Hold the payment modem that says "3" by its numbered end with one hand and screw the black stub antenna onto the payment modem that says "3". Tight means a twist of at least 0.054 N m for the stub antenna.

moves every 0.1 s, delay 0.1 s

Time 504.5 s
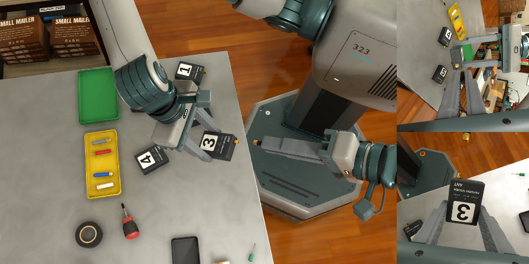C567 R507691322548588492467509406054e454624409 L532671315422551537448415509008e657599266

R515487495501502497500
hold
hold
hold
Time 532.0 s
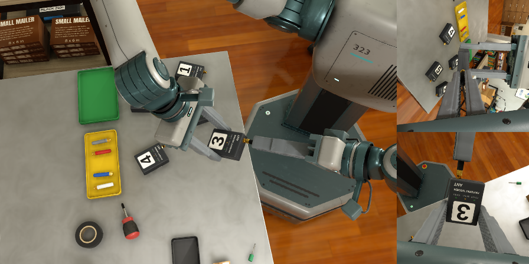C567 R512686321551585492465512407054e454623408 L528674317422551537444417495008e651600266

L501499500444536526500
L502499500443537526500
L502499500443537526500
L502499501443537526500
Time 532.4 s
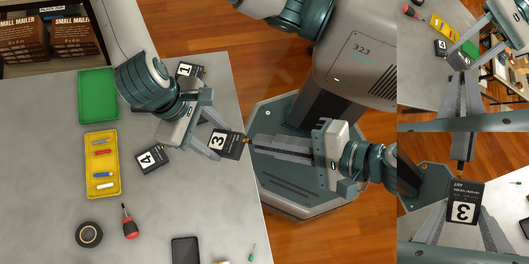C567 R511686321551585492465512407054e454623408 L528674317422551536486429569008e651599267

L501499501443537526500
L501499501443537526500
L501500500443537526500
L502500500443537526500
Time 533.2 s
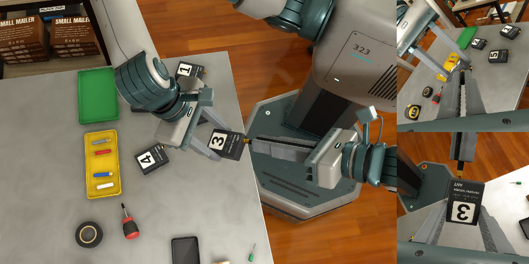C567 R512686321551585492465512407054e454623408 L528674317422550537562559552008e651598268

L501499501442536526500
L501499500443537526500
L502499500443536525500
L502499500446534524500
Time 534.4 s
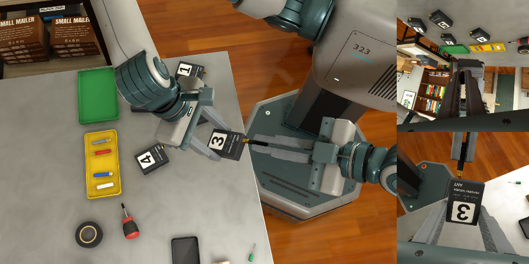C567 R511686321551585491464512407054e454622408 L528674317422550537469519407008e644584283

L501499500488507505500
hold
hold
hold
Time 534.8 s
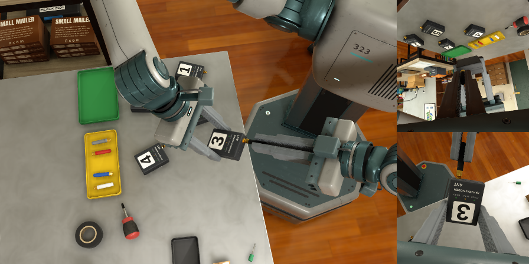C567 R511686321551585491464512407054e454622408 L527674317422551537459503409008e644583284

L502499501500500501522
hold
hold
L501500500499500500500
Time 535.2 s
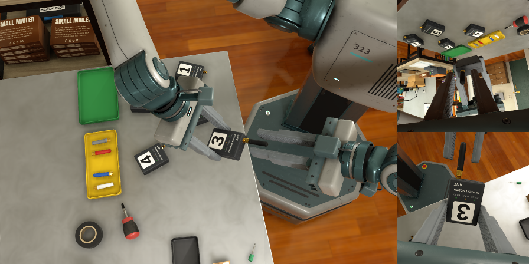C567 R511686321552585492465512407054e454622408 L528674317422550537459503409030e644583284

L505497499
L511493496
R497503503 L522486492e531503491
R488510506500499501500 L532480487e542497498
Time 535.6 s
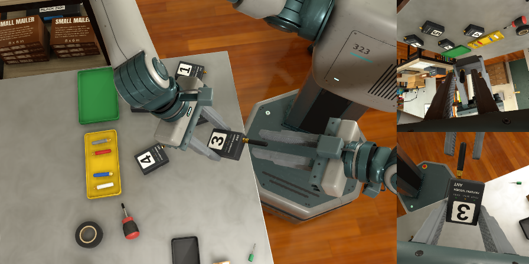C567 R511686321552585492465512407054e454622408 L529672316422551536459503409030e646583284

R483523506499495507500 L537477485e545492507
R483538501497488516500 L535478486e539488515
R489549495496482524500 L529482490e531489516
R496552489496478529500 L523486491e523492513
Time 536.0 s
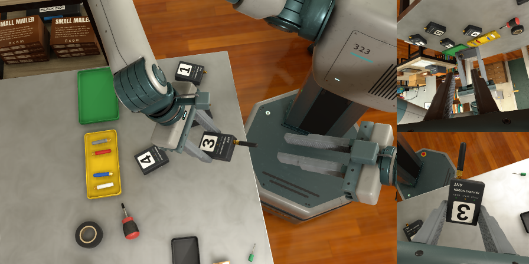C567 R506698322540592495474506404054e454623405 L541664311422550536460502409030e663580286

R500553486497476530500 L517491494e514495509
R502554485499476529500 L510495497e506497505
R503554488500479524500 Le501498502
R502552492500486516500
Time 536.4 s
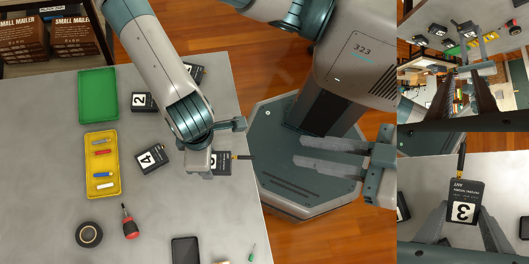C567 R505717317508600501500501400054e461612382 L545662309422551536459503409030e668579288

R502546497499493509500
R501537500499497503500
R501526501
R501517501
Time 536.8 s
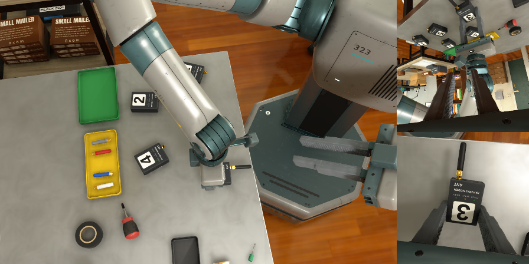C567 R505731316500600501507501400054e463615371 L545662309422551536459503409030e668579288

R501509500
hold
hold
hold
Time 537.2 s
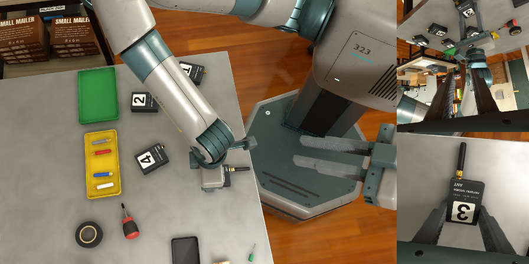C567 R506733316501600500507500400054e463616370 L545662309422551536459503409030e668579288

hold
hold
R501500501 L500499500
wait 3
R501501501500500500522
hold
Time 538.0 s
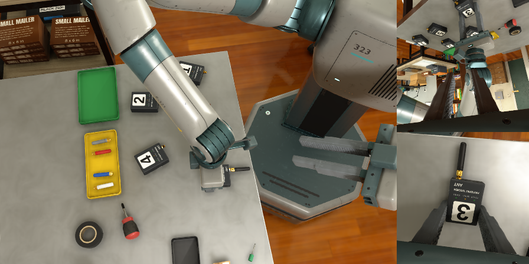C567 R506733316500600500507500400055e463616369 L545662309422551536459503409030e667579288

R501500500
hold
R501498500
hold
R501497501
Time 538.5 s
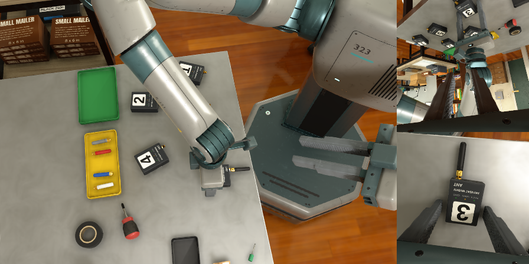C567 R506734316500600500507500400076e463616369 L545662309422551536459503409030e667579288

R501489501
R501478501
R501463501
R501453501
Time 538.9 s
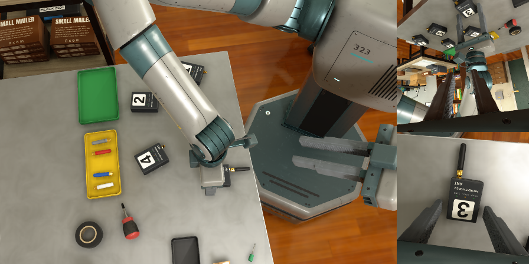C567 R505728316500600500507500400076e463613373 L545662309422551536459503409030e667579288

R501450500
R501455500
R501464500
R501474500e502494508
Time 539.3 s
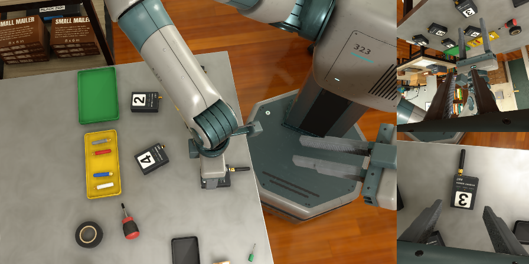C567 R505712316500600500507500400076e465607380 L545662309422551536459503409030e667579288

R501484501e501498503
hold
hold
hold
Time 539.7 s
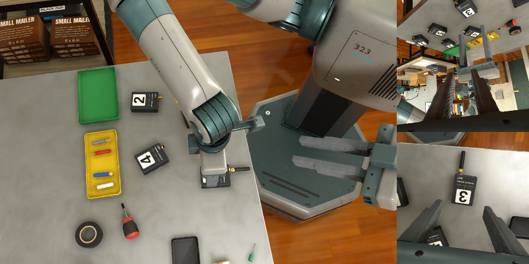C567 R505709316500600500507500400076e465606382 L545662309422551536459503409030e667579288

hold
hold
hold
hold
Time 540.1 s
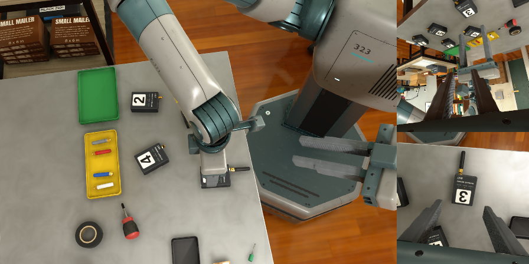C567 R505709316500600500507500400076e465606382 L545662309422551536459503409030e667579288

hold
hold
hold
hold
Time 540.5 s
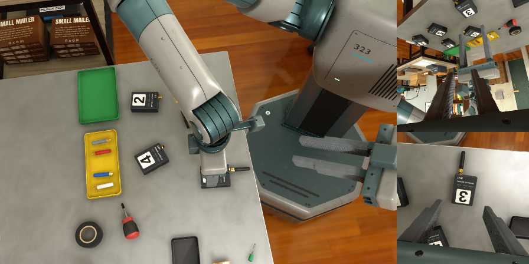C567 R505709316500600500507500400076e465606382 L545662309422551536459503409030e667579288

done
